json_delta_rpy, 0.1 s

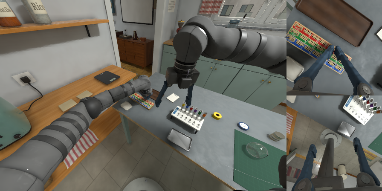R 388 -150 321, 0 0 -100, 0 -100 0, 124. L 704 -63 53, 38 -13 -91, -31 -95 0, 3. Camera 103 -4 633, 74 -4 -68, -5 -100 0

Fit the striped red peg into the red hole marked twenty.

{"left": {"position": {"x": 0.0, "y": 0.0, "z": -2.0}, "grip": 0.00}}
